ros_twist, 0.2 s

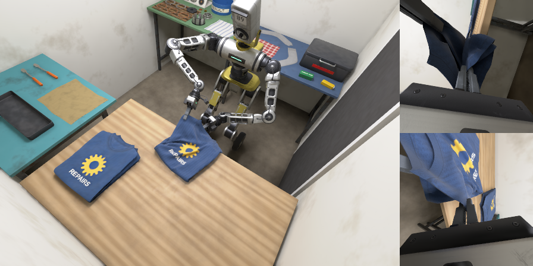R 571 -56 881, 83 14 -53, 52 10 85, 5. L 548 28 792, 95 -30 3, 3 -1 -100, 3. Base. Camera 1250 403 1841, -53 -28 -80, -55 83 8

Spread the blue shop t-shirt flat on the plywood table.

right_twist: {linear: {x: 0.000, y: 0.000, z: 0.000}, angular: {x: 0.00, y: 0.00, z: 0.00}}
right_gripper: {position: 0.006}
left_twist: {linear: {x: 0.000, y: 0.016, z: -0.004}, angular: {x: 0.00, y: 0.00, z: 0.02}}
left_gripper: {position: 0.000}
cmd_vel: {linear: {x: 0.000, y: 0.000}, angular: {z: 0.00}}
